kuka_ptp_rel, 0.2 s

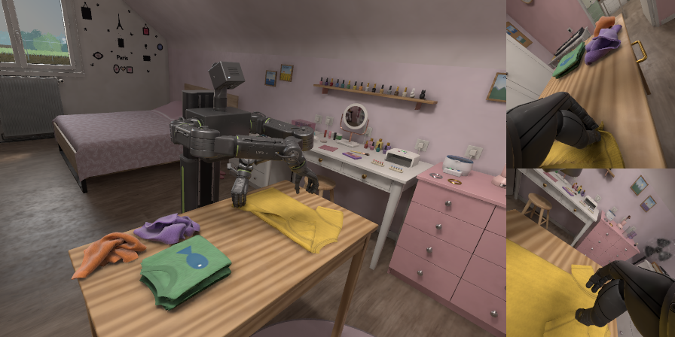R joints 99 19 -98 78 112 -52 -22, 560 45 933, 0 0 -100, 26 96 0, 36, tips 13 15 105, 18 63 106, 4 64 105, -11 64 102, -23 66 92. L joints 90 12 -108 123 44 -59 72, 342 -111 814, 0 0 -100, -57 82 0, 0, tips 11 -29 105, 15 -42 105, 3 -42 106, -11 -38 102, -23 -40 92. Torso joints 617. Base. Camera 1100 -755 1387, -67 64 -37, 67 74 8

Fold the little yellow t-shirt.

R: PTP_REL {A1 0.07, A2 0.08, A3 -0.03, A4 0.20, A5 -0.06, A6 0.06, A7 0.13}
R: GRIP(36.3)
L: PTP_REL {A1 1.19, A2 0.80, A3 0.10, A4 1.27, A5 0.39, A6 1.26, A7 -0.95}
